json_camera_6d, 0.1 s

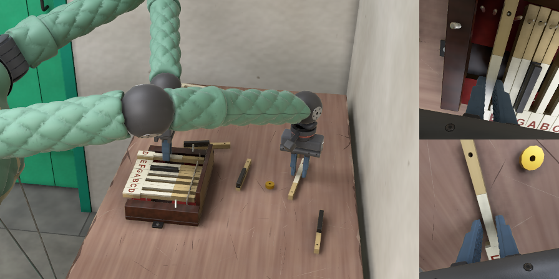R 253 91 1746, -1 85 53, -95 -18 27, 20. L -120 42 1749, -2 85 53, -15 52 -84, 12. Base. Camera 1024, 1 -85 -53
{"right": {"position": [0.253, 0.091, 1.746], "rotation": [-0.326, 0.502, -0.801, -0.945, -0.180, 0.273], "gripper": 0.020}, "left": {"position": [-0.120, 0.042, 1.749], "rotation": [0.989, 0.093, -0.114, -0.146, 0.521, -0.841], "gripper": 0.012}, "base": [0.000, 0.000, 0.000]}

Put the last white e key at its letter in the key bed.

{"right": {"position": [0.253, 0.091, 1.746], "rotation": [-0.327, 0.502, -0.801, -0.945, -0.179, 0.273], "gripper": 0.009}, "left": {"position": [-0.121, 0.048, 1.753], "rotation": [0.989, 0.091, -0.116, -0.147, 0.521, -0.841], "gripper": 0.006}, "base": [0.000, 0.000, 0.000]}
